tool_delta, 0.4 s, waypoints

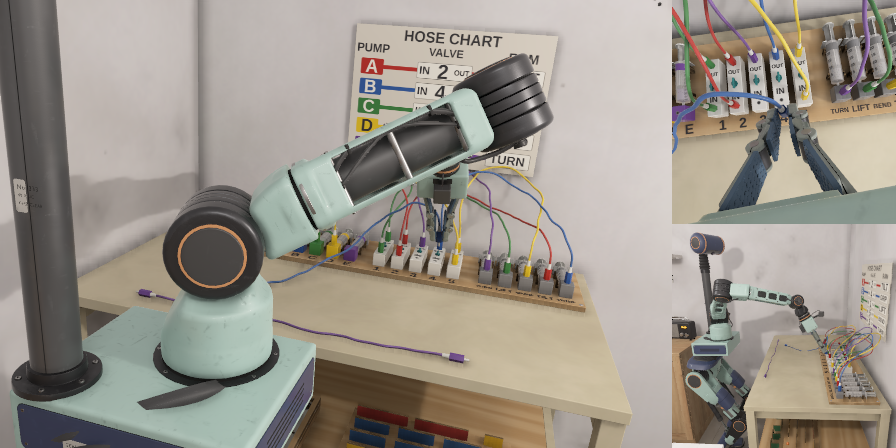R 246 368 1141, 16 87 47, 98 -9 -17, 13. Camera 1295, 2 31 95, 100 -7 0

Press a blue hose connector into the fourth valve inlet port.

R509497539503511515488
